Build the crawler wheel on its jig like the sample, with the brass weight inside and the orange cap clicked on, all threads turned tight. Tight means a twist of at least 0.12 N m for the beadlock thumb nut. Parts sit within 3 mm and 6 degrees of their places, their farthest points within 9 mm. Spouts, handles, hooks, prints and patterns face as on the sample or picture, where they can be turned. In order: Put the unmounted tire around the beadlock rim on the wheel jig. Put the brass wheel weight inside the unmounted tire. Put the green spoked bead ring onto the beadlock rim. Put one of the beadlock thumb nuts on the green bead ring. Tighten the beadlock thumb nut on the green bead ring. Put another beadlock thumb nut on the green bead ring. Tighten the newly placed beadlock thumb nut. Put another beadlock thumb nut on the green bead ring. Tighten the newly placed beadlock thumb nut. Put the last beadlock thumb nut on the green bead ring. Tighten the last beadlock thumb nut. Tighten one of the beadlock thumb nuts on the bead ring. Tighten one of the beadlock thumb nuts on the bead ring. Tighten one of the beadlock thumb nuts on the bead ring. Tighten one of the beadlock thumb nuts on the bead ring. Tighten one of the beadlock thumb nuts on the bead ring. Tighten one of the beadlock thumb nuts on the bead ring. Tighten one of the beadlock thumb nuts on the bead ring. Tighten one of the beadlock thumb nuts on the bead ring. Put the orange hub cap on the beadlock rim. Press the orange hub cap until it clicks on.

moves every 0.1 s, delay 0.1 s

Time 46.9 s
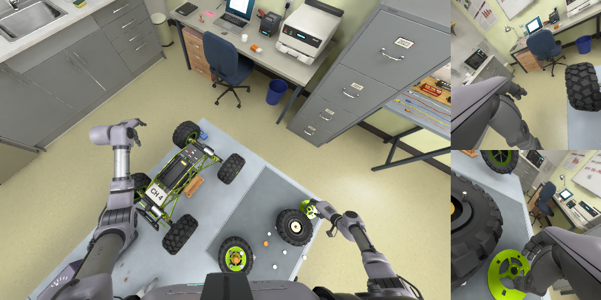C569 R632752246500600500462500593041t515519624i523575625m505575625r489540566l473538560e610638194 L390681339500600500503500400096t515512623i526395624m505394625r484394622l460398603e412644238

R499520500500499500500t500506500i499495500m500495500
R499513501m500495500
R500506500t500505500i499495500m500495500
Rt500499500i499494500m500495500
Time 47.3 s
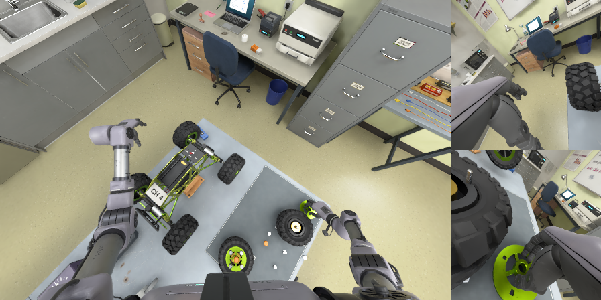C569 R631759246500600500461500592032t515524624i523571626m505570625r489540566l473538560e607642205 L390681339500600500503500400096t515512623i526395624m505394625r484394622l460398603e412644238

R500501499i499494500m500495500
Ri499494500m500500499
Ri499494500
Rt500505499i500498499m500498499
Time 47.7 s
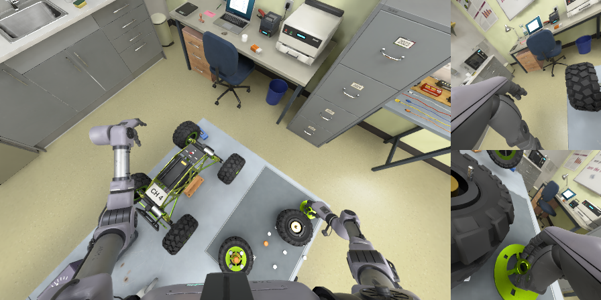C569 R631759246500600500461500592029t515522624i522565626m505567625r489540566l473538560e606642206 L390681339500600500503500400096t515512623i526395624m505394625r484394622l460398603e412644238

Rt501510498i500497498m500494499r500500497l500500498
hold
R500499500i500496499r500500497l500500497
R500495501t501509499i500495499m500496499r500500497
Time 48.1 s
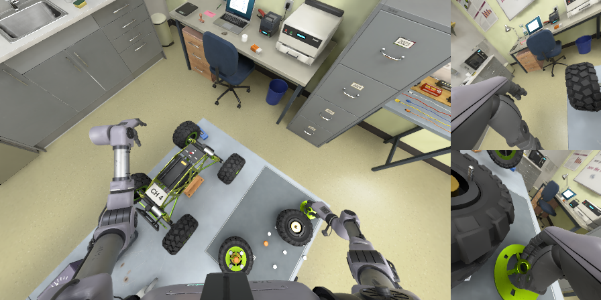C569 R631759246500600500461500592026t515524624i522564625m505565625r489540563l473538558e607642205 L390681339500600500503500400096t515512623i526395624m505394625r484394622l460398603e412644238

R501489500t501511498i500494499m500495498r500500497l500500498
R502477499t501511498m500494498l500500498
R501464499t501512497i499493498m500493498r500500497l500500498
R500453500t501514497i499492498l500500498
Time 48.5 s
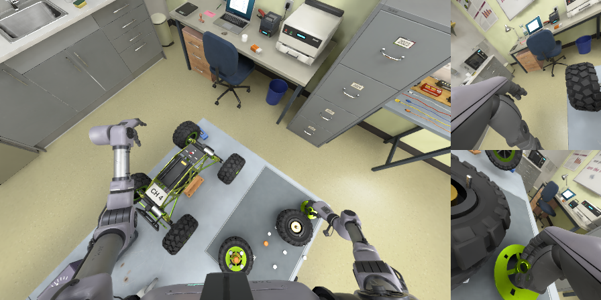C569 R632753246500600500461500592025t515524624i522564625m505565625r489540560l473538555e612636191 L390681339500600500503500400096t515512623i526395624m505394625r484394622l460398603e412644238

R498447500501499500500t501516496i499491497m500492497r500501497l500501498
R495448499501495500500t501517495m500491496l500501498
R489454495500490500500l500501498
R479466488500479501500t502517496r500501499
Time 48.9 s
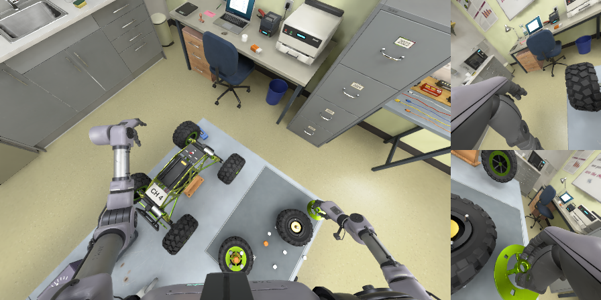C569 R631733245501600500457500590024t515525624i522564625m505564625r488541557l473538553e626616180 L390681339500600500503500400096t515512623i526395624m505394625r484394622l460398603e412644238

R470477481500468501500l500501499
R464488476500460501500
R461494474500457501500
R459498473500455501500
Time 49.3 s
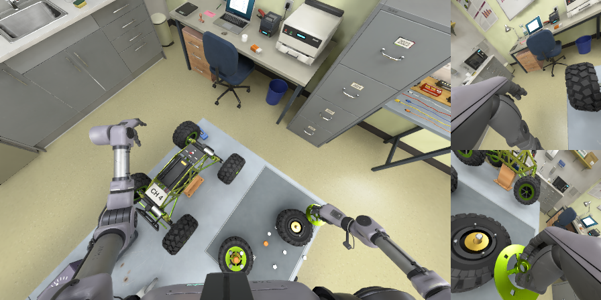C569 R618724237501600500422501562024t515525624i522564625m505564625r488542556l472539551e630608181 L390681339500600500503500400096t515512623i526395624m505394625r484394622l460398603e412644238

R460500473500455501500
R463504475500458500500
R469508479500464500500
R479510486500475500500
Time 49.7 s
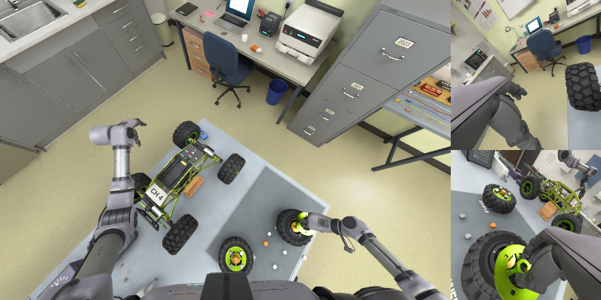C569 R603725226501600501400501507024t515525624i522564625m505564625r488542556l472539551e623616175 L390681339500600500503500400096t515512623i526395624m505394625r484394622l460398603e412644238

R488510493499486500500
R495507497499494500500
hold
hold
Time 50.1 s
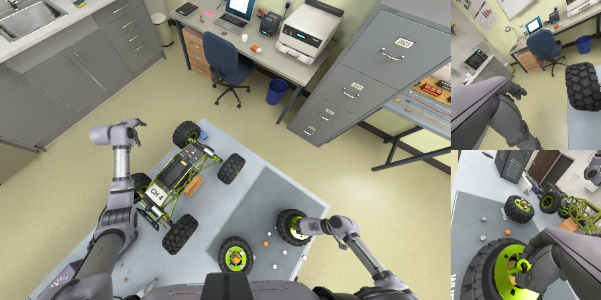C569 R598728223500600500401500488024t515525624i522564625m505564625r488542556l472539551e618622173 L390681339500600500503500400096t515512623i526395624m505394625r484394622l460398603e412644238

hold
R500503500500499500500
R500507500500497500500
R500514500
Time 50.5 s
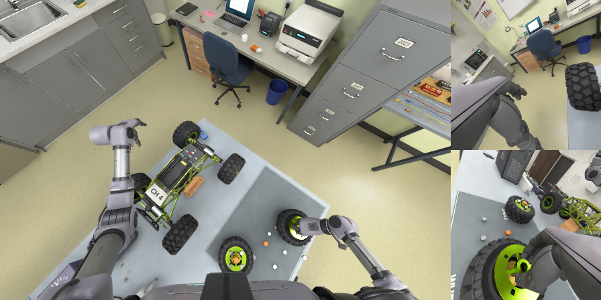C569 R598728223500600500401500488024t515525624i522564625m505564625r488542556l472539551e618623173 L390681339500600500503500400096t515512623i526395624m505394625r484394622l460398603e412644238

R500518500500498500500
R500516500
R500510501t501513497i500493498m500493497r500501499
R501505500t500504499i500498499m500498499r500501500
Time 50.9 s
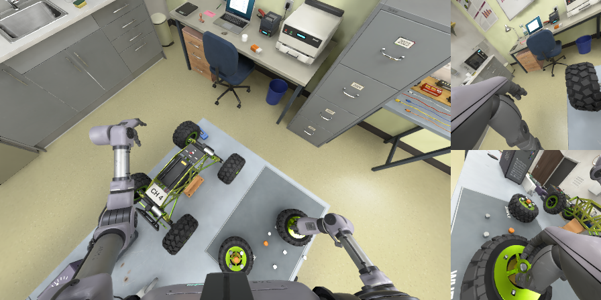C569 R598735223500600500401500485025t515525624i522564625m505564625r488542556l472539551e611630174 L390681339500600500503500400096t515512623i526395624m505394625r484394622l460398603e412644238

R501503500t500499500i500501500m500501500r500499500
Rr500499501
Rt501499500i500501500m500501500
Rt500499500i500501500m500501500
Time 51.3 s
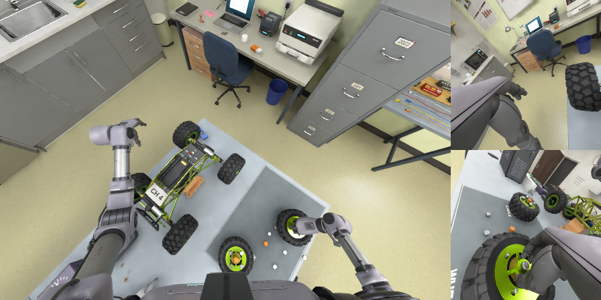C569 R598736223500600500401500485029t515523624i522566625m505566625r488542557l472539551e611631174 L390681339500600500503500400096t515512623i526395624m505394625r484394622l460398603e412644238

Rt500497500i500503500m500503500
Rt500496500i500505500m500505500
Rt500497500m500504500
Rt500499500i500504500m500504500r500499504l500499503
R499497500t500501500
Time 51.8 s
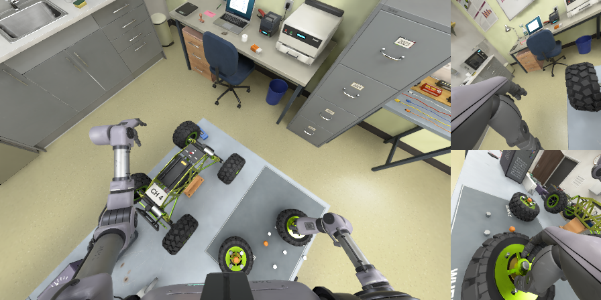C569 R598736223500600500401500485036t515519624i523570625m505570625r488542557l472539552e611631174 L390681339500600500503500400096t515512623i526395624m505394625r484394622l460398603e412644238

R498492500500499500500t500503500i500500501m500501500r500499509l501498508
R495484499500494500500t500506500i500498500m500498500r500499506l500499506
R490480497500488500500t501511498i500495499m500494499r500500502l500500502
R476482493500480501500t500502500i500499499m500499500r500500501l500500501
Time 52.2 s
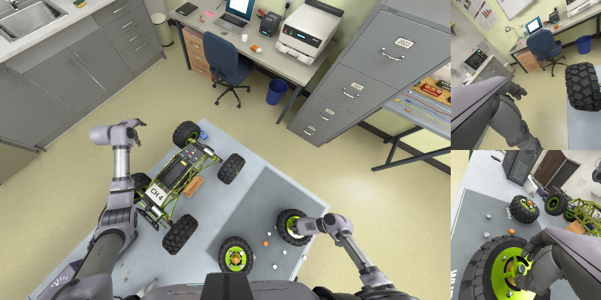C569 R596730223500600500403500477029t515525624i523570625m505570625r489540565l473538559e613628173 L390681339500600500503500400096t515512623i526395624m505394625r484394622l460398603e412644238

R463489490500474501500t500498500i500501500r500500501
R453498487500471500500m500503501
R450505487500470499500
R452514488500470500500
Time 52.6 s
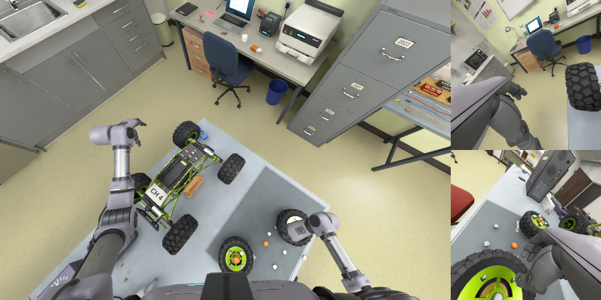C569 R582728219500600501416500446032t515524624i523570625m505571625r489540566l473537559e603634168 L390681339500600500503500400096t515512623i526395624m505394625r484394622l460398603e412644238

R456522489499470500500
R467532491499471499500
R475538494499472499500
R486533497499478500500
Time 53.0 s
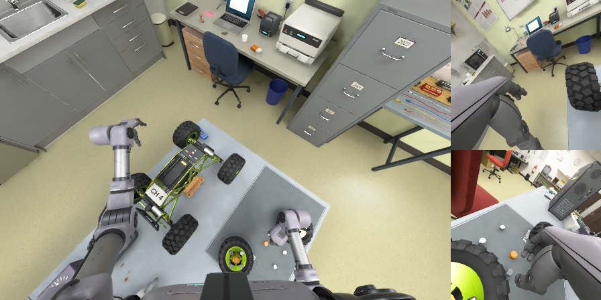C569 R565740214500600500449500414032t515523624i523570625m505571625r489540566l473537559e563651171 L390681339500600500503500400096t515512623i526395624m505394625r484394622l460398603e412644238

R494522499500486500500
R499512499500492500500
hold
hold
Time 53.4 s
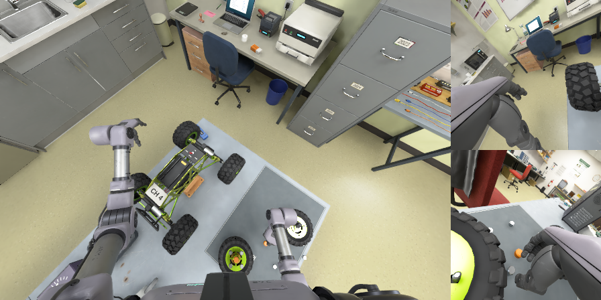C569 R564746214499600500461500408032t515523624i523570625m505571625r489540566l473537559e558653175 L390681339500600500503500400096t515512623i526395624m505394625r484394622l460398603e412644238

hold
R501508499t500501500i500499500m500498500
R502517498500501499500t500502500
R503525497t501508499i500496500m500496499r500500498l500500499
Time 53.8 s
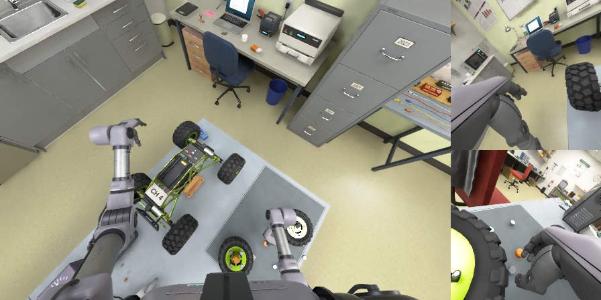C569 R564749213500600500460500408031t515524624i523570625m505570625r489540566l473537559e558653177 L390681339500600500503500400096t515512623i526395624m505394625r484394622l460398603e412644238

R503527497t500502500i500498500m500497500r500500501l500501500
R501523498t500503500i500495500m500495500r500500501
R500516500t500502501i500495500m500496500r500500501l500500501
R500508500m500495500
